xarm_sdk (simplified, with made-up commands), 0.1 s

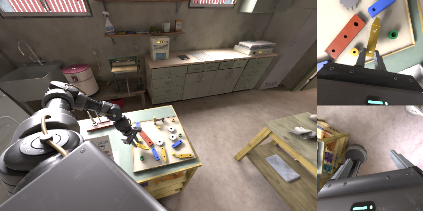R 450 -468 1203, 0 0 -100, 0 -100 0, 110. L 352 396 850, 9 -33 -94, -97 -25 0, 23. Base. Head 35 41. Camera 119 48 1548, 61 43 -66, 57 -82 0
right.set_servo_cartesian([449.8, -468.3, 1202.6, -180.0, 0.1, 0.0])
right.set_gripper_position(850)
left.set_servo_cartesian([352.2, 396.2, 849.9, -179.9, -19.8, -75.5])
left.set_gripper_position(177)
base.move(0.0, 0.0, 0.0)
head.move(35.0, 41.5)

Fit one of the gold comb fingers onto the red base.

right.set_servo_cartesian([449.7, -468.3, 1202.7, -180.0, 0.0, 0.0])
left.set_servo_cartesian([364.3, 408.8, 864.8, -179.9, -19.8, -66.4])
left.set_gripper_position(0)
